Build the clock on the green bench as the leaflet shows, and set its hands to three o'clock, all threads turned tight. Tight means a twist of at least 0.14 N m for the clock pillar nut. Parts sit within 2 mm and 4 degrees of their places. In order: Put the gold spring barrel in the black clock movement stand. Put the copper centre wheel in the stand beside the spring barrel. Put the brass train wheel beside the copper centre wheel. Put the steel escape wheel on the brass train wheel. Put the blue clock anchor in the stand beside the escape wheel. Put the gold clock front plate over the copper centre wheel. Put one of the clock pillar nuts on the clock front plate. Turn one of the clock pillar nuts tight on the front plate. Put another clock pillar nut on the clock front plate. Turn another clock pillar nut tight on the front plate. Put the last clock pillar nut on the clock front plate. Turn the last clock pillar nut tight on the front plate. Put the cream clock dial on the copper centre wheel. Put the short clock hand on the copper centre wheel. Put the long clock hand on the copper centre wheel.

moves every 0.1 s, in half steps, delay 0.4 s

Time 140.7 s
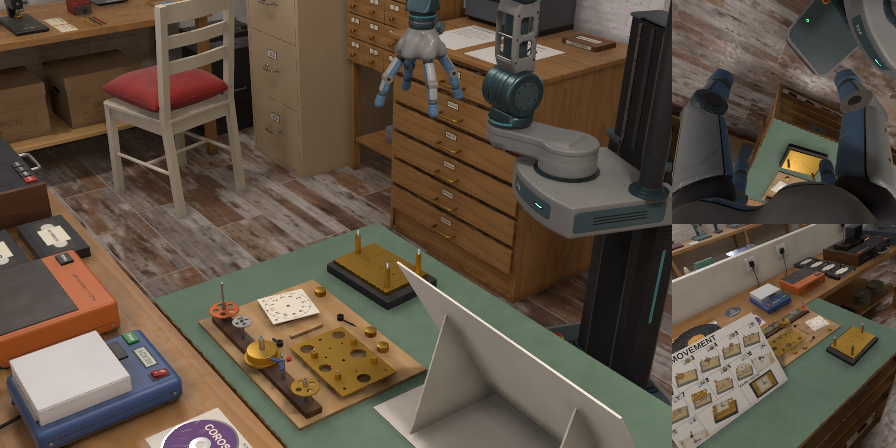C528 R543657696500600500524500403160t500407658i593500658m500593658r407500658e602601734

hold
B500500503
B500500510
B500500521
B500500533
R500500498 B500500543
B500500551
B500500558
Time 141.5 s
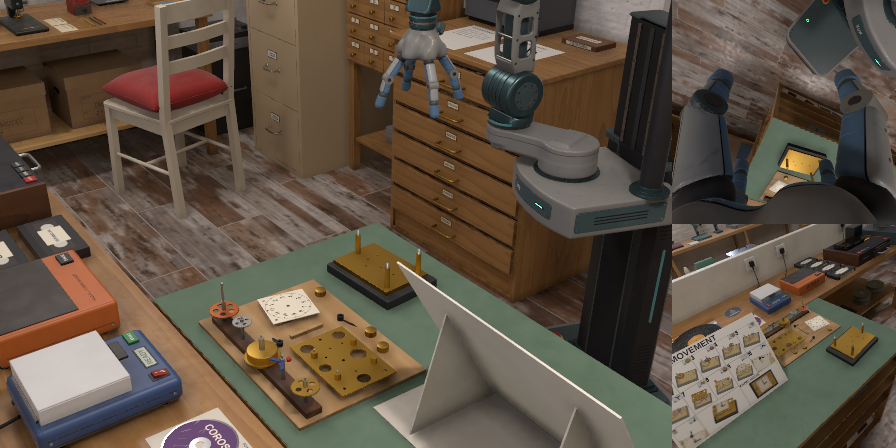C528 R544657694500600500526500403160t500407658i593500658m500593658r407500658e602601734

B500500564
R500498498 B500500570
B500500574
B500500578
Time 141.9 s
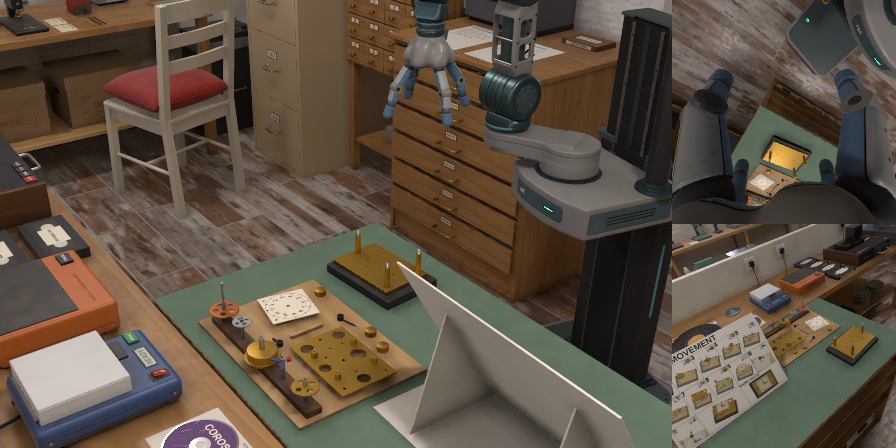C528 R547657680500600500539500408160t500407658i593500658m500593658r407500658e600601728

B500500579
B500500579
B500500578
B500500575
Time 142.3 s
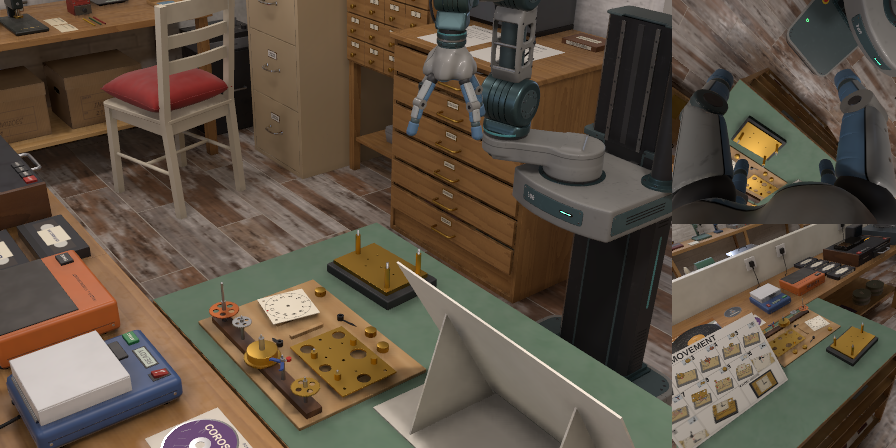C528 R556657658500600500558500419160t500407658i593500658m500593658r407500658e597601717

B500500571
B500500565
B500500559
B500500550
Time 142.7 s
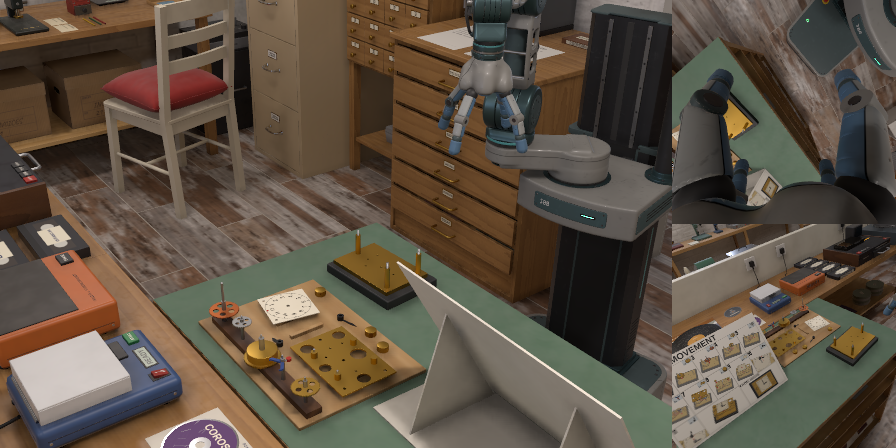C528 R572657637500600500576500435160t500407658i593500658m500593658r407500658e597601704

R500500502 B500500541
B500500532
B500500522
R498502500 B500500512
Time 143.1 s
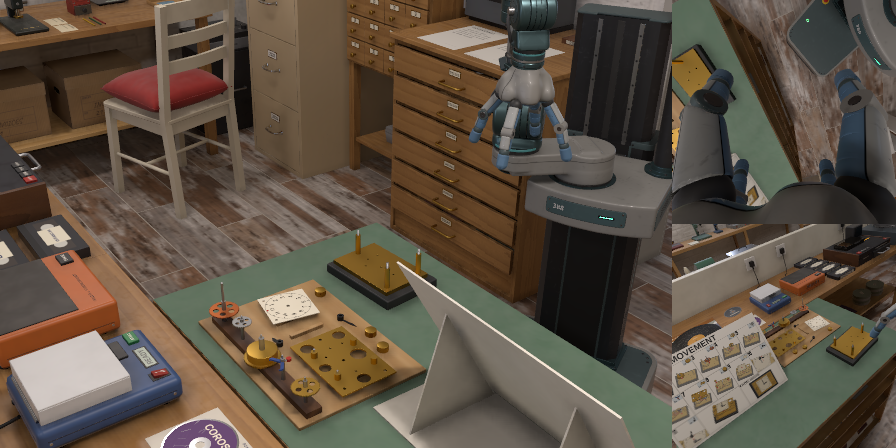C528 R587657624500600500587500450160t500407658i593500658m500593658r407500658e600601694

B504500507
R498500502 B515500514
B530501527
R501502494 B543502541
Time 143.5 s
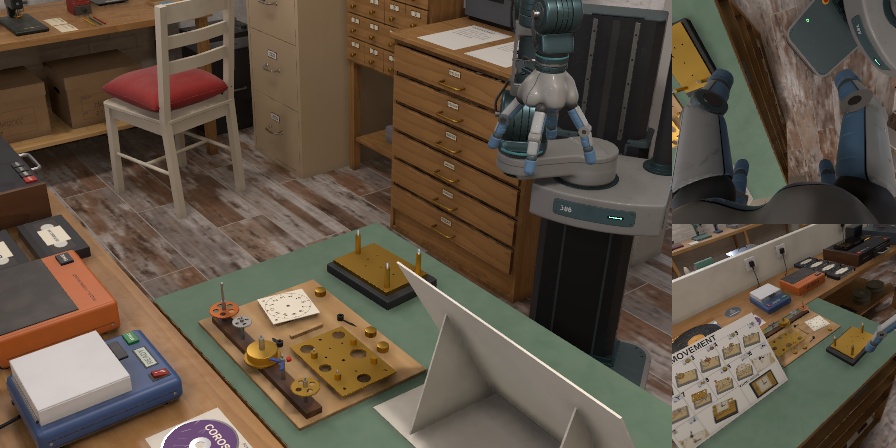C528 R595657619500600500591500458160t500407658i593500658m500593658r407500658e602601689

B551502548
B553502549
B550502547
B541502539
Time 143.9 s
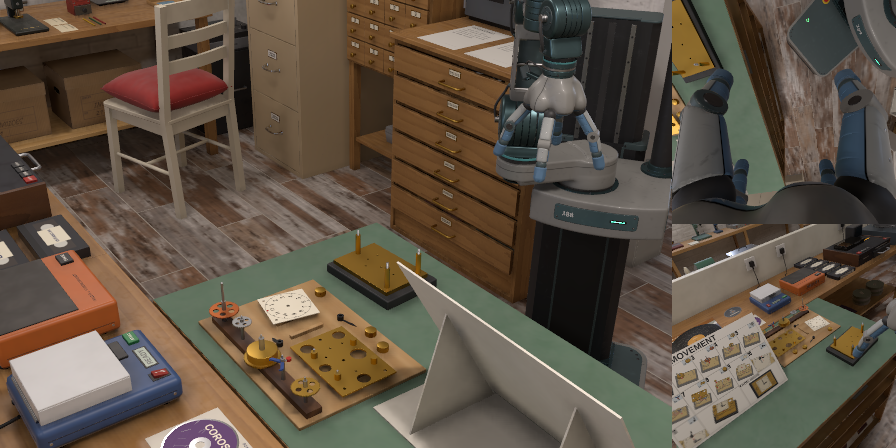C528 R597657608500600500593500464160t500407658i593500658m500593658r407500658e601600681

B527501525
R500498504 B512500508
R497498506 B504500493
B503500482
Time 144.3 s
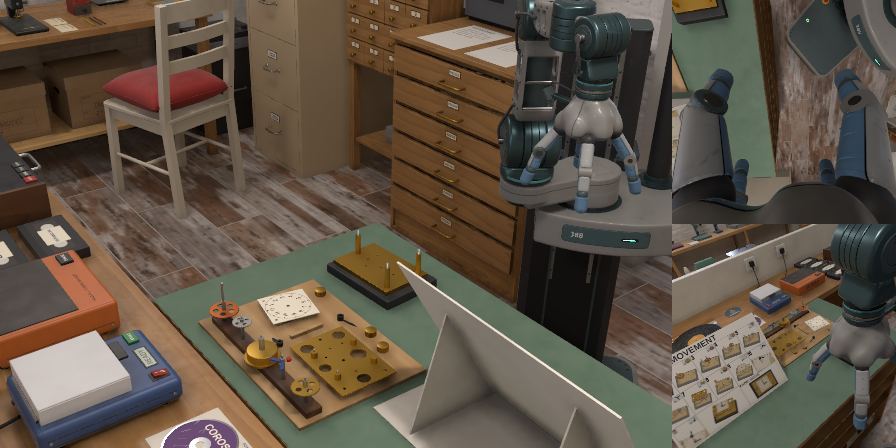C528 R606657580500600500598500478160t500407658i593500658m500593658r407500658e598601653

B506500472
B510500462
R498500500 B512500452
B514499443
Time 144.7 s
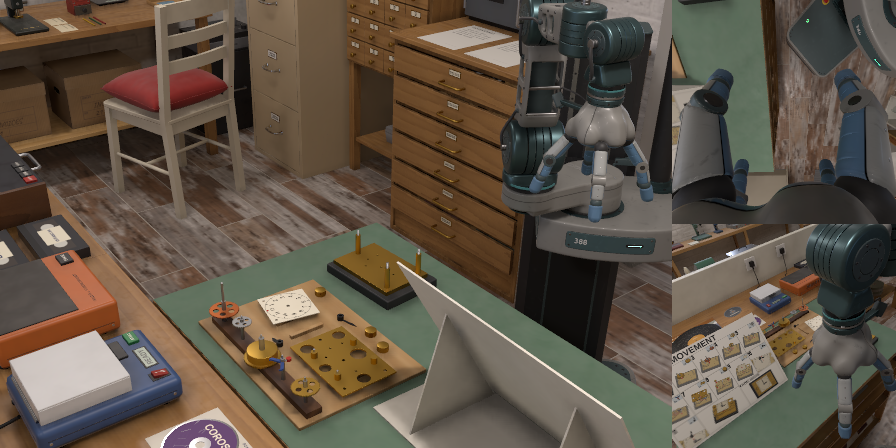C528 R606657574500600500598500480160t500407658i593500658m500593658r407500658e598601644

B516499436
B518499430
R498502500 B520499426
B521499422
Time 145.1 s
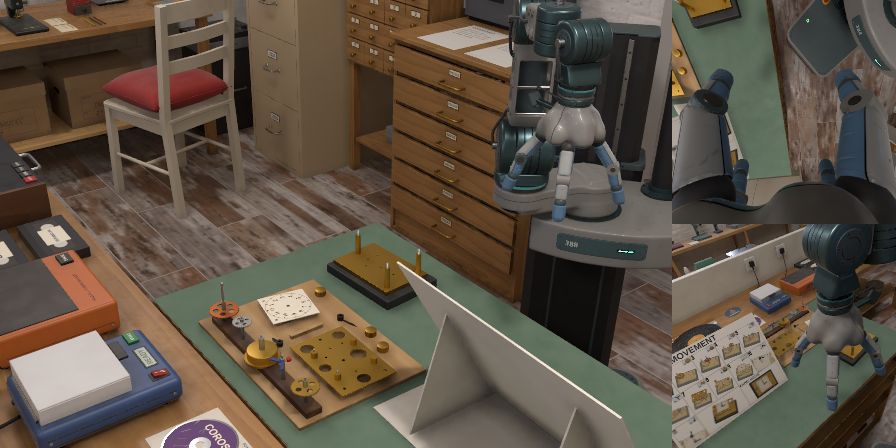C528 R592657575500600500595500468160t500407658i593500658m500593658r407500658e593601645

B520499421
B520498421
B520498423
B519499428
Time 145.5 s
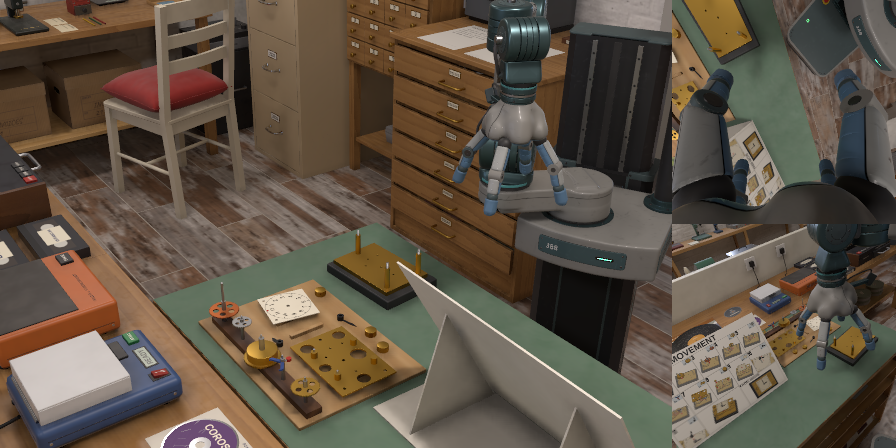C528 R569657579500600500586500448160t500407658i593500658m500593658r407500658e585601647

B517499435
B515499441
R502498500 B513499449
B511499459
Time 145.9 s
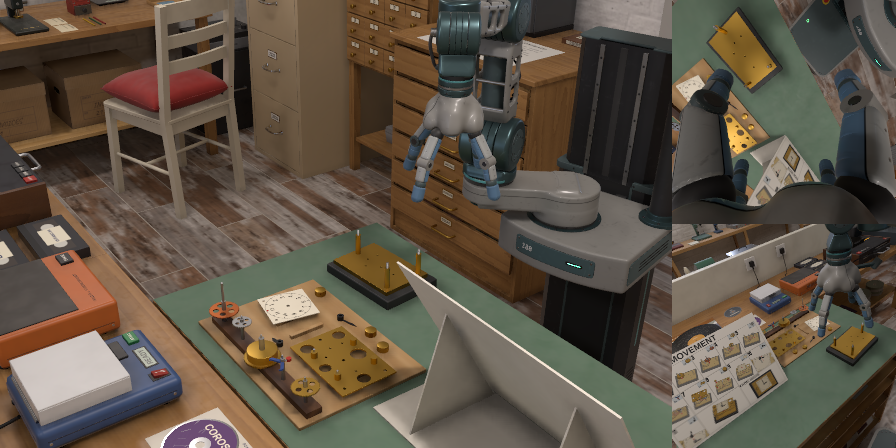C528 R545657590500600500571500429160t500407658i593500658m500593658r407500658e577601652

B508499470
B505500482
B502500493
R502498498
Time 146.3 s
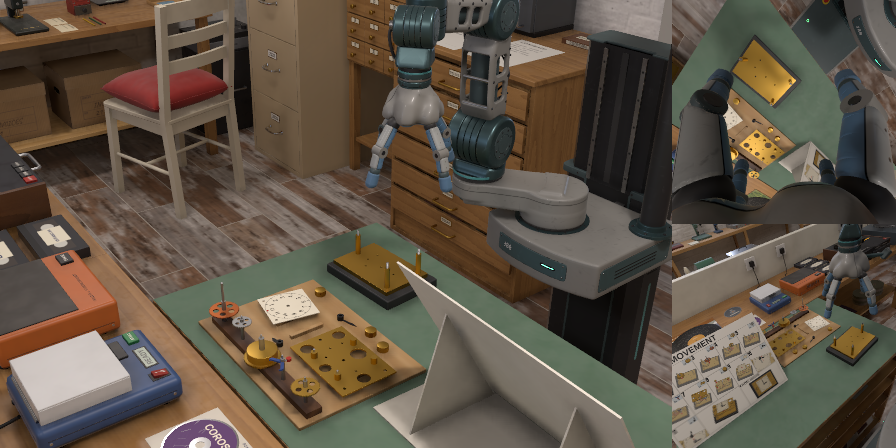C528 R530657601500600500558500418160t500407658i593500658m500593658r407500658e572601658

hold
R500500498
hold
hold
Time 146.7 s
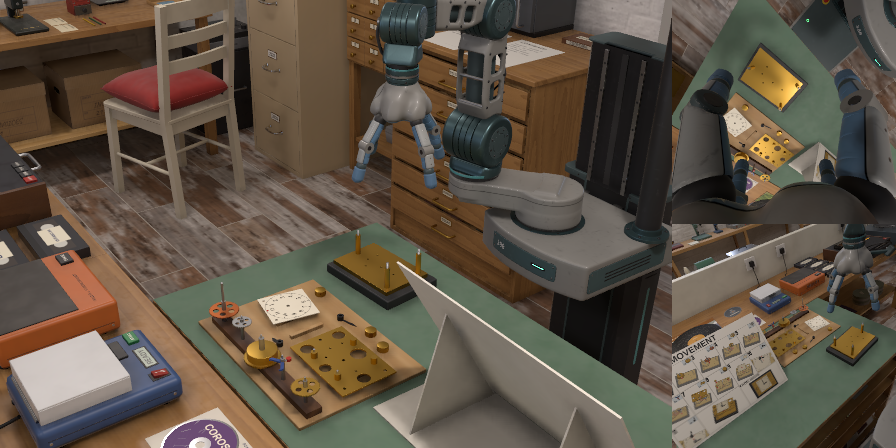C528 R526657605500600500554500416160t500407658i593500658m500593658r407500658e570601660

hold
Ri502500499r498500499
Ri509500496r491500496
Ri515500492r485500492
Ri521500488r479500488
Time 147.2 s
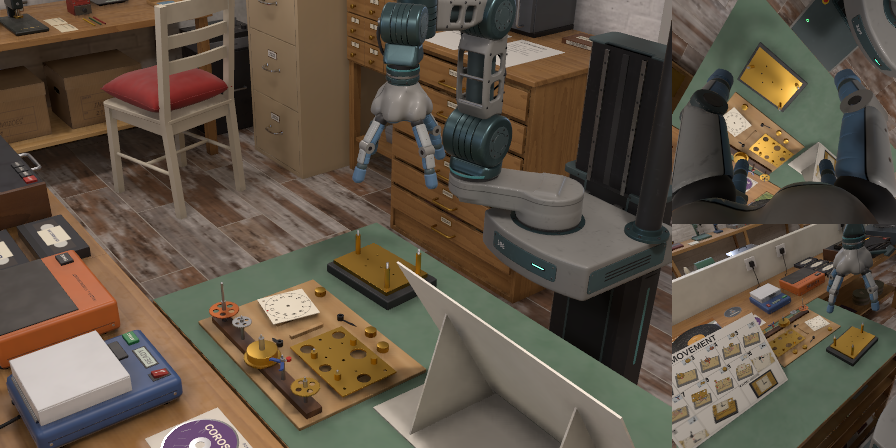C528 R526657604500600500554500416160t500407658i593500658m500593658r407500658e570601659

Ri517500489r483500489
Ri514500490r486500490
Ri511500491r489500491
hold
hold
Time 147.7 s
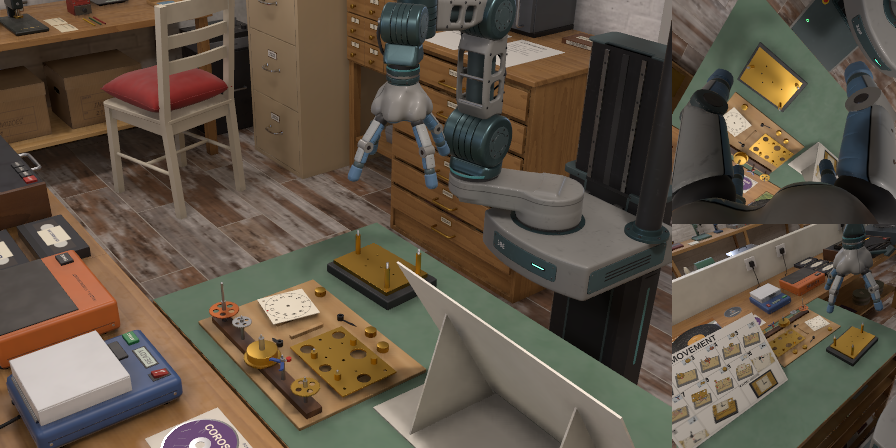C528 R526657604500600500554500416160t500407658i607500651m500593658r393500651e570601659

R488506481500516500500t500511500m500490500
R476514460500534498500t500512500m500488500
R462522436500552496500t500511500m500489500
R455524423500562496500t500510499m500490499
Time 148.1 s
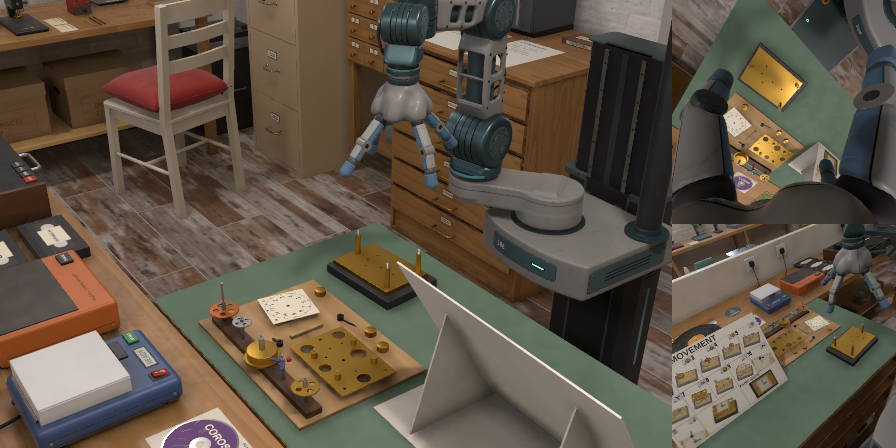C528 R526657604500600500554500416160t500407658i623500639m500593658r378500639e570601659

R450524417500568498500t500511500m500490500
R450524415500570498500t500511500m500489500
R450524415500570498500t500512500m500489500
R448524413500570500500t500511500m500489500
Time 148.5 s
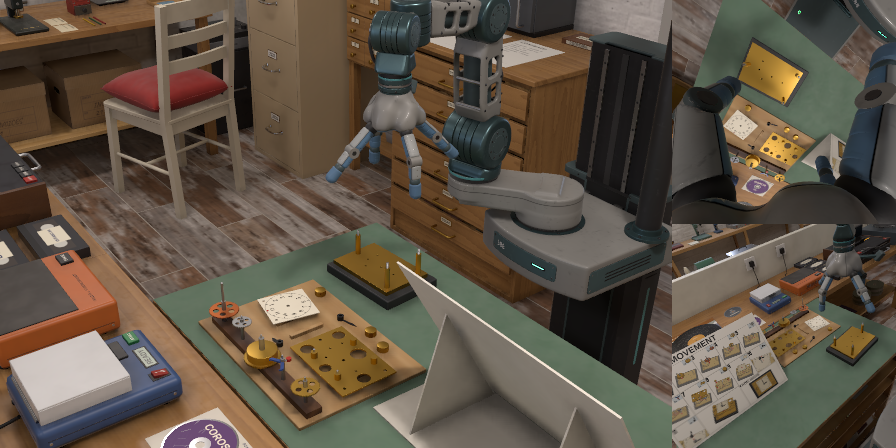C528 R522660597502600500534500406145t500419658i624500638m500582658r376500638e565601652

R448526413502570502500t500511500m500489500
R450524415502570502500t500512500m500489500
R450524415502568504500t500512500m500489500
R450524415502568504500t500512500m500488500
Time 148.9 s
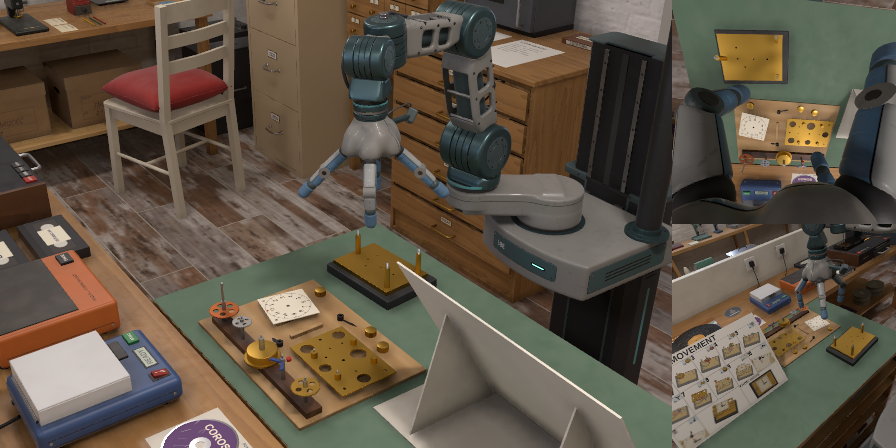C528 R511666580504600500484501401118t500433658i624500638m500570658r376500638e555603633

R451524419502566504500t500512500m500488500
R455522425499562506500t500512500m500488500
R466516440499548506500t500513500m500487500
R476508460500532504500t500513500m500487500
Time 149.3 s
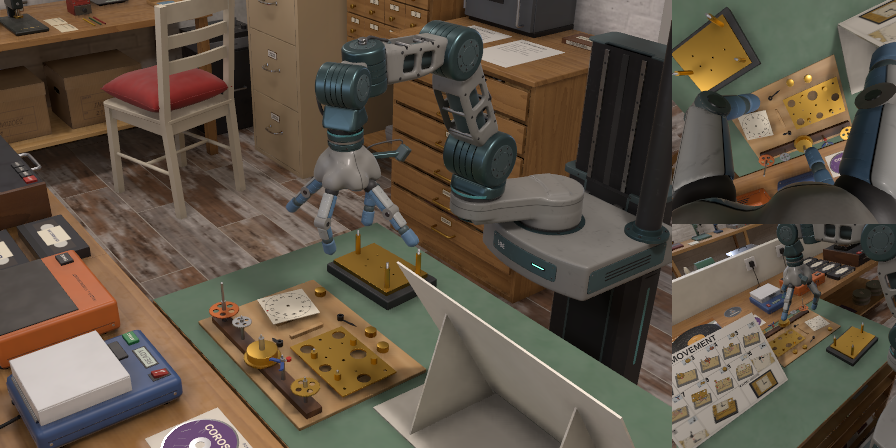C528 R501672562504600500438502422090t500448658i624500638m500557658r376500638e547608615

R488504479498516502500t500513500m500487500
R497502492498504502500t500511500m500487500
Rt500506500m500487500
Rt500505498i499500500m500493497r501500500
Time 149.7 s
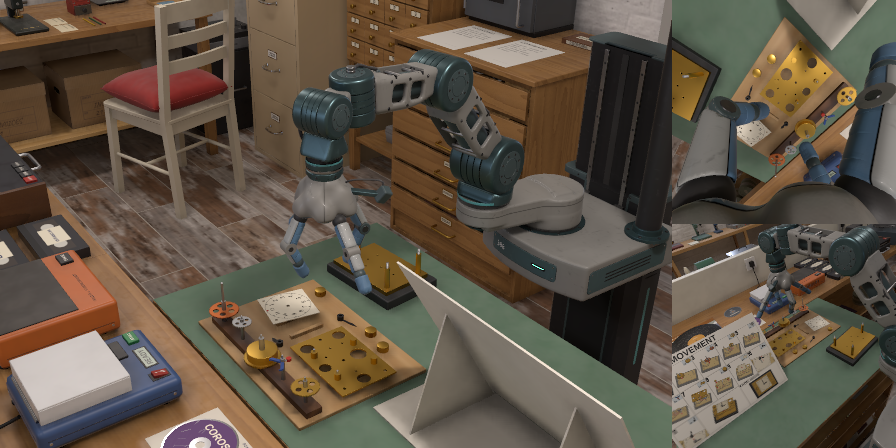C528 R492676547501600501411501455061t500463658i624500638m500543658r376500638e541616598

Rt500512494i495500504m500483492r505500504
R490504499498506502500t500487500i501500500m500511500r499500500
R476514498496520504500t500477502m500520502
R460528496492534503500
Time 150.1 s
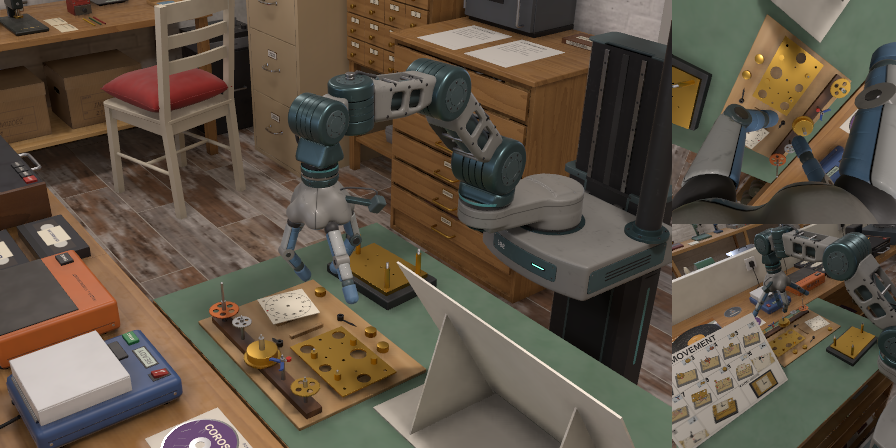C528 R490677544500600500408500462031t500477658i624500638m500527658r376500638e540618596

R446538493487546505500
R438546492484554504500
R435548490484556504500m500502500
R435546490482554504500
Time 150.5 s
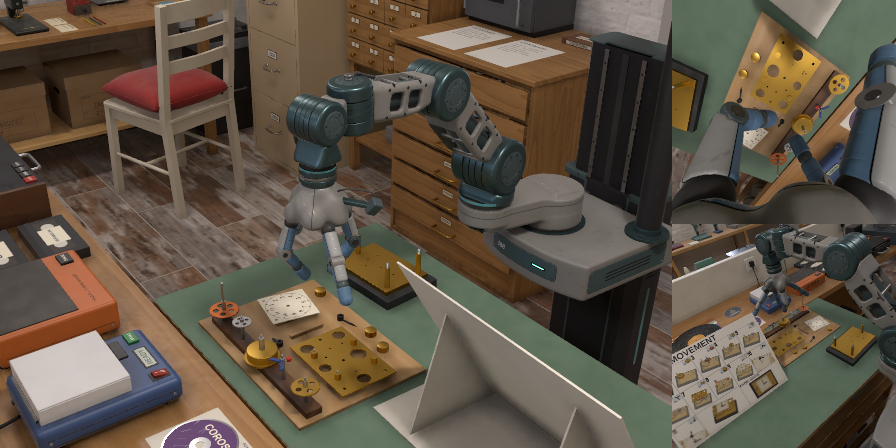C528 R488678544499600499405499467041t500469657i624500639m500529656r376500639e539619596

R438544492482552502500
R448536493484544500500
R462526494488532501500
R478516496492518501500
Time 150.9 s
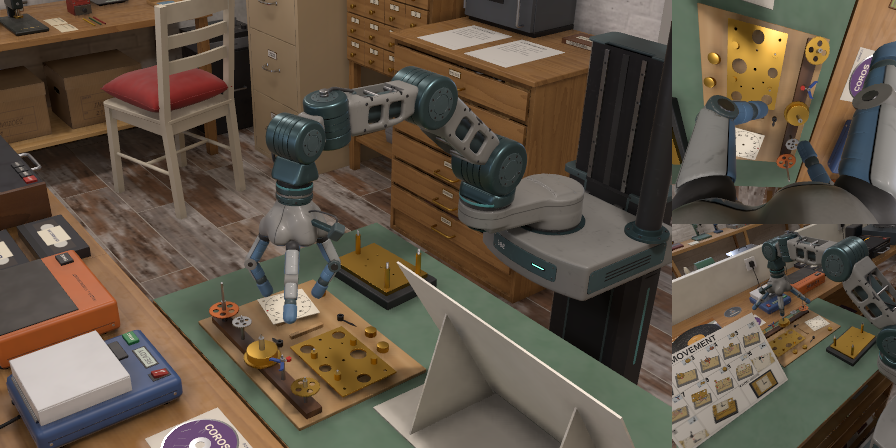C528 R476687542494599490400495504063t500459658i624500638m500541657r376500638e533623596

R490506499496508502500
hold
hold
hold
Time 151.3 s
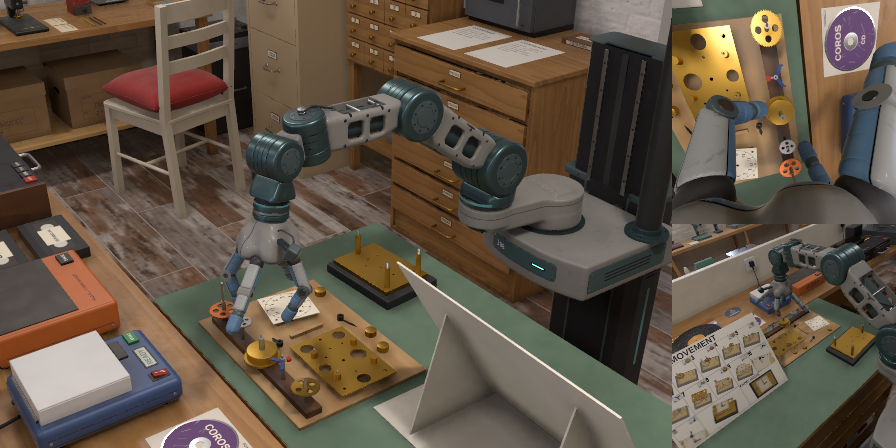C528 R465695540490598483406496535064t500459658i624500638m500541657r376500638e528628596

R500520500502500496500
R500544500505500492500
R500560498507500493500
R500560500505498494500
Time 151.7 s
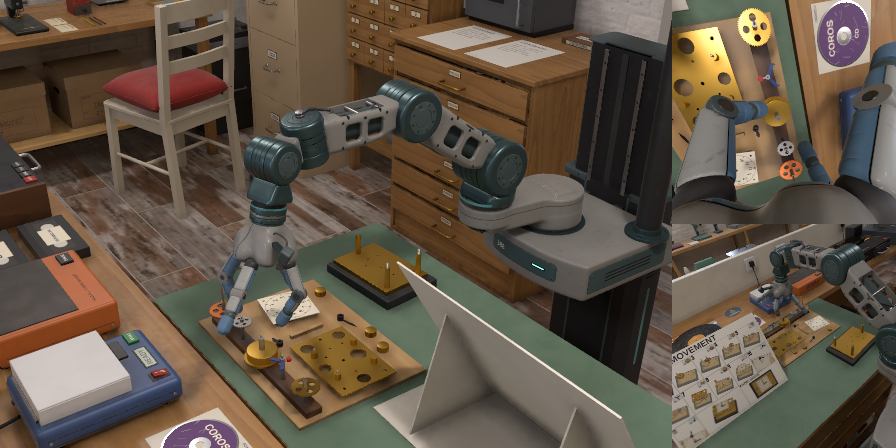C528 R464696540488598481408496539064t500459658i624500638m500541657r376500638e528628596

R500552500502500496500
R500544502
R500534500500500500500
R502526500
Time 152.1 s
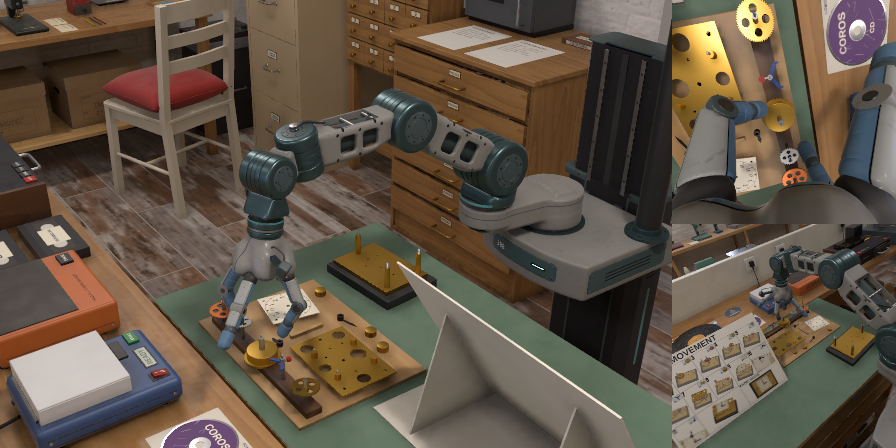C528 R464703540492598484408499538064t500459658i624500638m500541657r376500638e525633594

R498514500
hold
hold
Rt500505500m500495500
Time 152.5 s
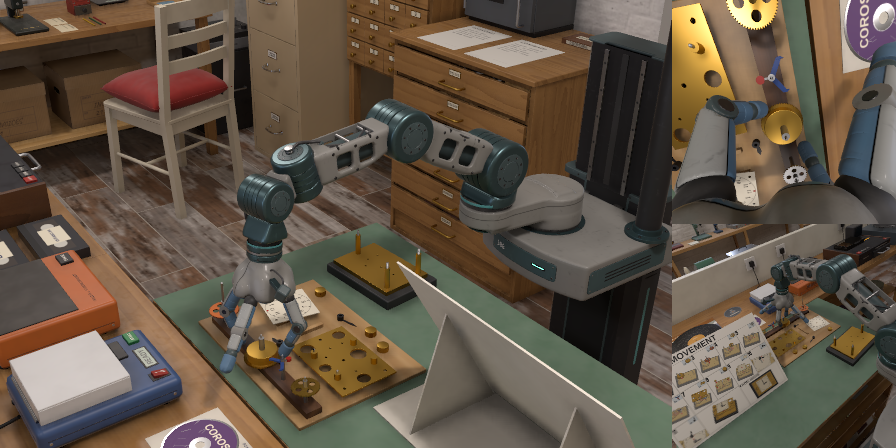C528 R464713540494599486408500538064t500459658i624500638m500541657r376500638e524637593

hold
Rt500505500
Rt500505500m500495500
Rt500505500m500495500
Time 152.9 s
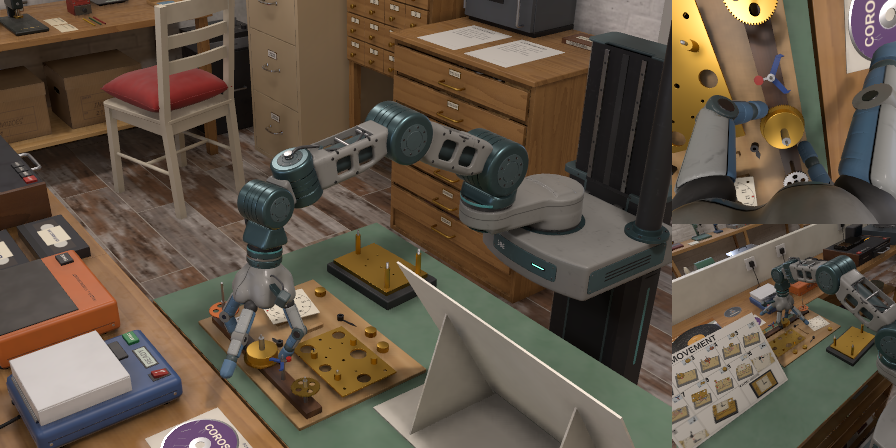C528 R464715540494599485408500538064t500459658i624500638m500541657r376500638e524637593

Rt500501500m500495500
Rt500503499m500496499
Rt500508497i497500503m500490496r503500503
Rt500513495i493500506m500483493r507500506
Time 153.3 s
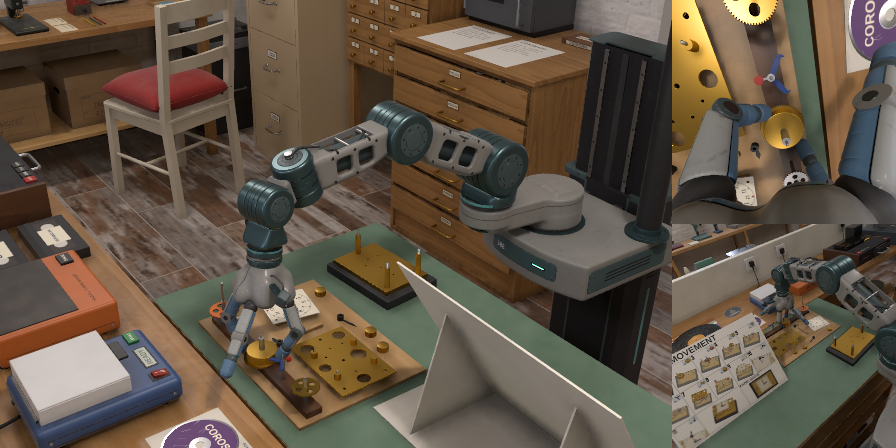C528 R464715540494599485408500538051t500465658i624500638m500536657r376500638e524637593

Rt500513495i493500506m500482493r507500506
R500498500i493500506m500481493r507500506
R502488500i493500505r507500505
R502476500i493500505r507500505
R506462505i493500505r507500505
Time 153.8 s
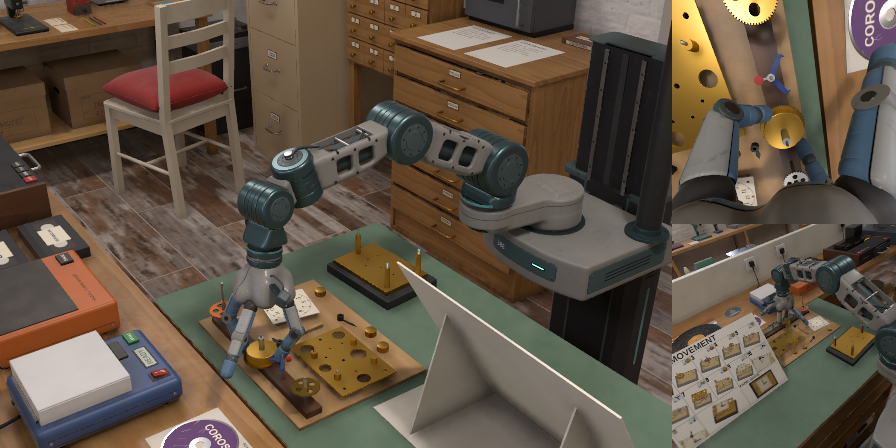C528 R464715540494599485408500538048t500467657i622500640m500534657r378500640e524637593

R509452507i493500505r507500505
R511450509i493500505r507500505
R511458507
R506476505i499500500r501500500
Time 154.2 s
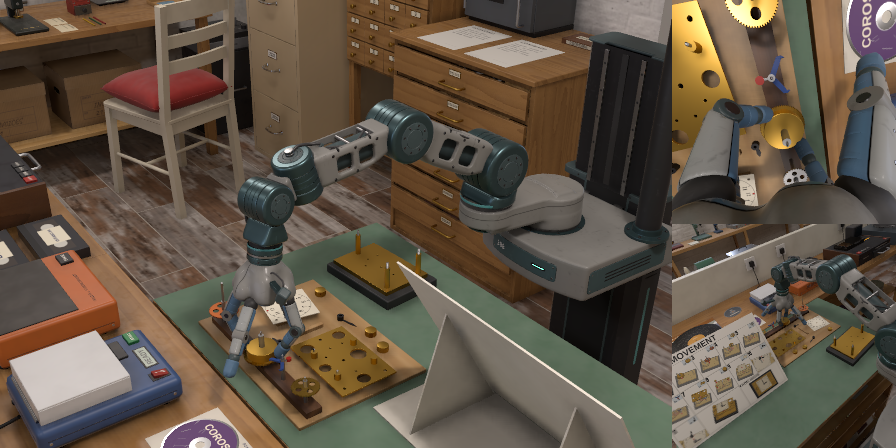C528 R464713540494599485408500538047t500467657i613500647m500534657r387500647e524636593

Ri504500498r496500498
Ri503500498r497500498
Ri499500500r501500500
Ri499500500r501500500
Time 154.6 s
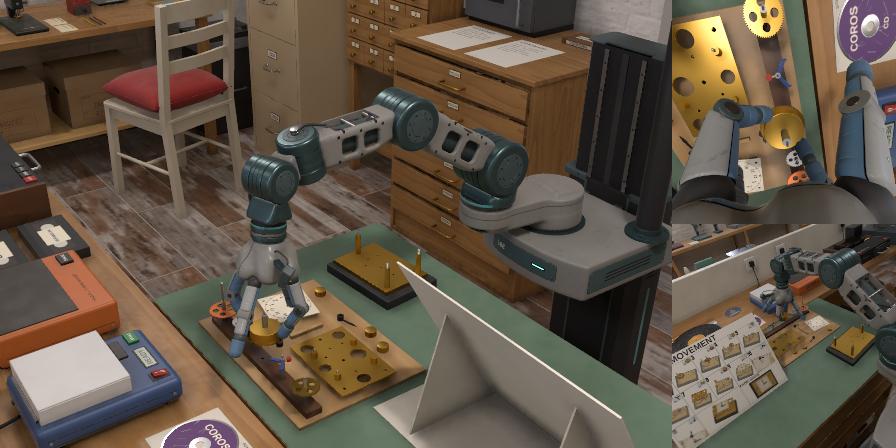C528 R466703542494599485408500538047t500467657i605500653m500534657r395500653e526631595

R509496509i498500501r502500501
R526492525i495500502r505500502
R546484547
R560480562502502500500i495500503r505500503e549426557
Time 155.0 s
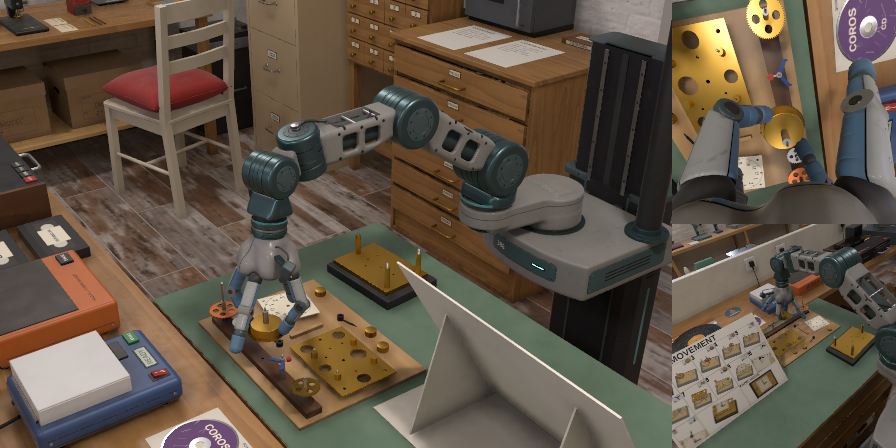C528 R466702542494599485408500538047t500467657i607500651m500534657r393500651e526631595

R570480571i495500502r505500502e556430566
R573482573
R575482574500502498500
R574482571
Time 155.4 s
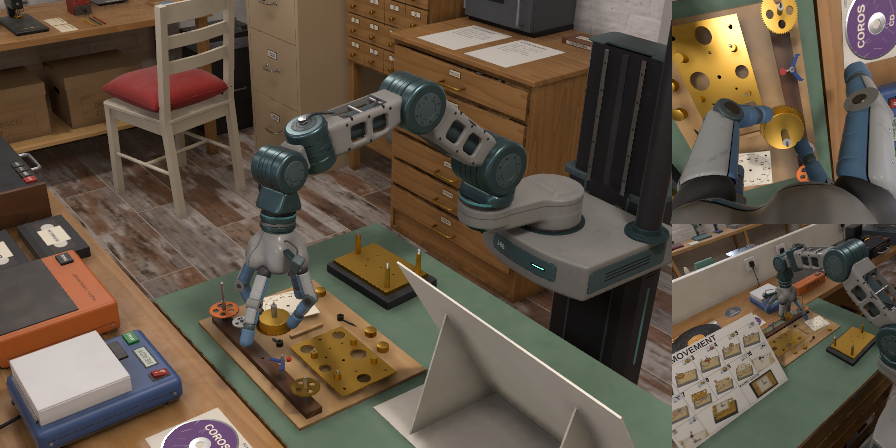C528 R471701547494599485408500538047t500467657i602500653m500534657r398500653e531623600

R573482573502502498500
R573484573502502498500
R573484573
R573484573
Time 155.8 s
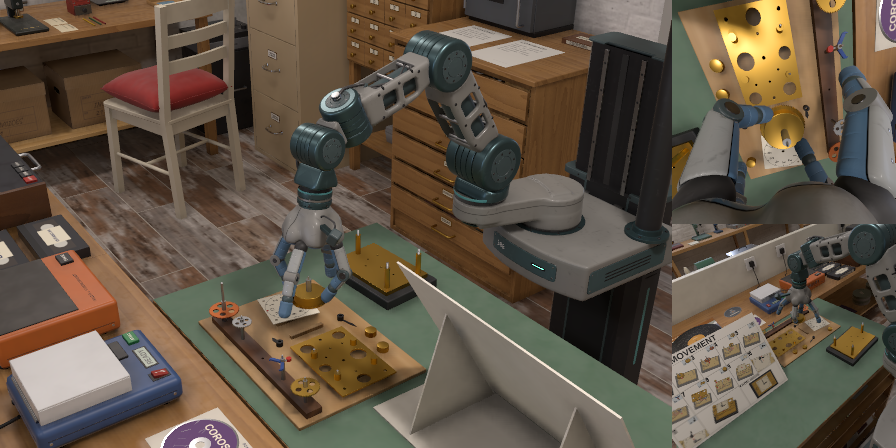C528 R486697561493599485408499540047t500467657i597500655m500534657r403500656e544609613

R573484573
R575486574
R574490571502502498500
R572498567502504498500e568510571
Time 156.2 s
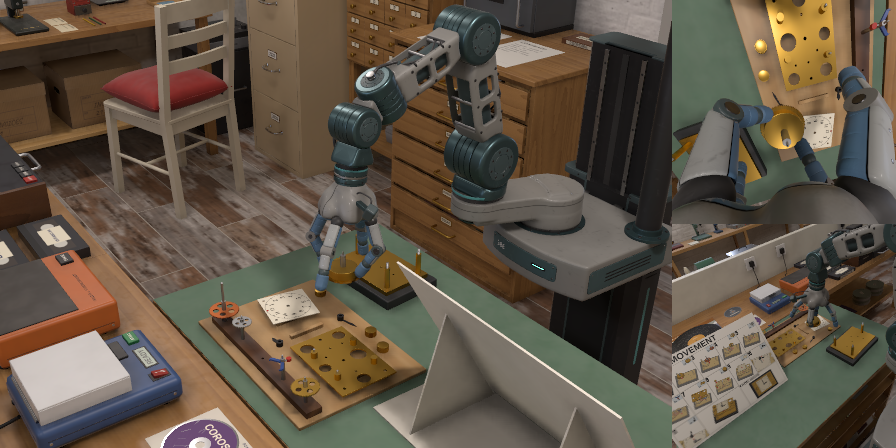C528 R501694577492599486409499541047t500467657i597500655m500534657r403500656e558602628

R561504556502504496500
R544510542502504496500
R526512523500504498500
R511506509
